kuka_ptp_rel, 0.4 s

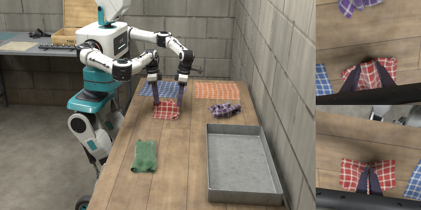R joints 88 36 -92 123 80 -87 76, 382 -105 57, 12 2 -99, -19 98 0, 6. L joints 89 -11 -93 46 98 -90 -113, 503 -81 57, -12 -3 -99, 19 -98 0, 50. Torso joints 328. Base. Camera 914 -1910 876, -25 88 -41, 96 28 0

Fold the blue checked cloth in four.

R: PTP_REL {A1 0.04, A2 0.03, A3 0.04, A4 0.02, A5 0.06, A6 -0.02, A7 -0.02}
R: GRIP(7.4)
L: PTP_REL {A1 -0.38, A2 2.09, A3 -2.53, A4 4.05, A5 1.19, A6 2.41, A7 1.14}
L: GRIP(55.8)
